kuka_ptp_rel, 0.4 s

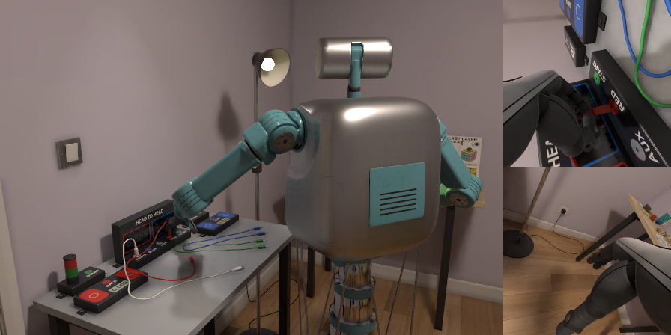R joints -14 38 -7 104 21 -43 20, 366 -360 -12, 0 0 -100, 100 0 0, 96, tips 15 -12 123, 21 106 124, 4 106 125. L joints 27 49 -42 77 -1 -29 2, 564 467 67, 42 65 -63, -82 57 5, 0, tips 20 -39 104, 18 -54 110, 7 -44 65. Torso joints 377. Base. Camera -921 712 657, 90 -37 -23, -38 -92 -1

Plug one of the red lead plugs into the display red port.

L: PTP_REL {A1 -0.65, A2 -1.42, A3 0.64, A4 -2.29, A5 -1.84, A6 1.66, A7 0.57}
